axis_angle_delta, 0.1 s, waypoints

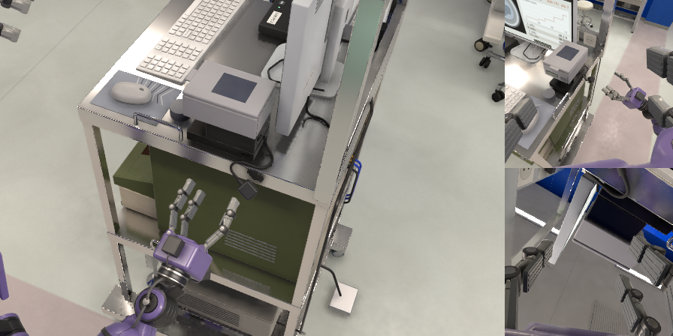R 573 -210 93, 82 47 33, -41 88 -25, 88. L 377 85 450, 74 -50 -46, -41 -87 28, 128. Camera 179 -829 1079, 40 50 -77, 83 -56 6

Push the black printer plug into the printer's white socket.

right position: 4.2 1.3 -5.6; rotation: 0.84 0.53 -0.08 29.0; gripper: 6.0
left position: 0.0 0.0 0.0
